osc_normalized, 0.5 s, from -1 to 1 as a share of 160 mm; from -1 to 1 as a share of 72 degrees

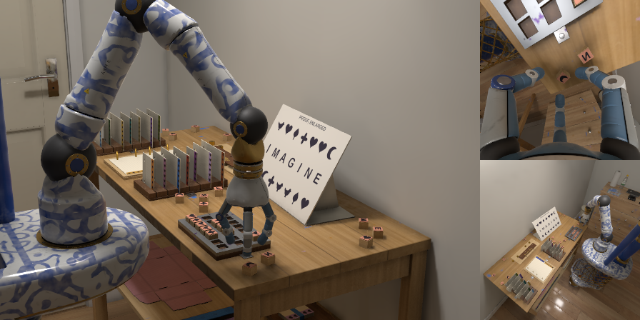R 361 -214 65, -1 2 -100, 54 -84 -2, 56, tips 0 -36 146, 31 18 146, -31 18 147. Base. Camera -287 -1390 679, 45 84 -31, 88 -47 0

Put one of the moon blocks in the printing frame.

[0.005, -0.038, -0.088, -0.001, -0.008, -0.090, 0.21, 0.000, 0.000, 0.000, 0.000, 0.000, 0.000, 0.000, 0.000, 0.000, 0.000, 0.000, 0.000]
